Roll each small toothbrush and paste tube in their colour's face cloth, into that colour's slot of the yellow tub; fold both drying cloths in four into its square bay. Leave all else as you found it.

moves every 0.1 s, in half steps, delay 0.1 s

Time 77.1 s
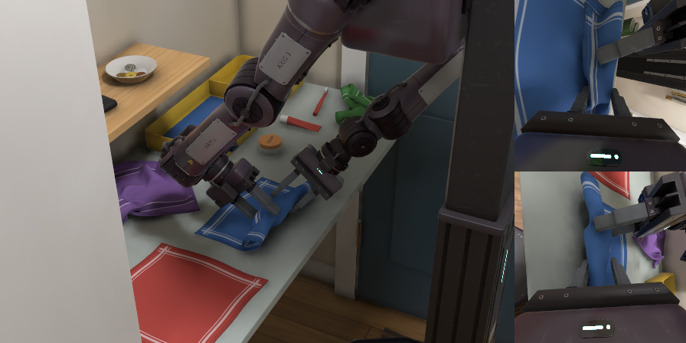C534 R508744585427568492434434537036e618655612 L502743571570568477560427467040e499651535

R503500499500500500497
hold
R500498500500500500497
hold
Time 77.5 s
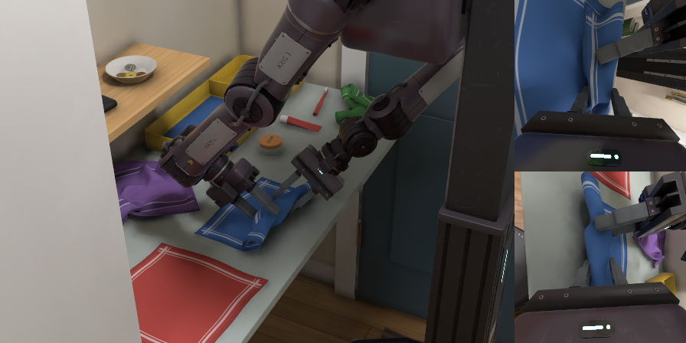C534 R508744585428568492434435537031e619655612 L502743571570568477560427467040e499651535

R500498500500500500497
hold
R501498498500500500497
hold
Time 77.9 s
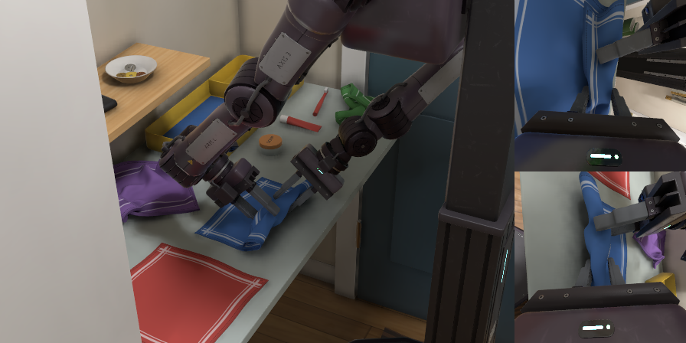C534 R508744585428569492434435537025e619655612 L502743571570568477560427467040e499651535

R501500498500500500497
hold
R501498498500500500497
hold
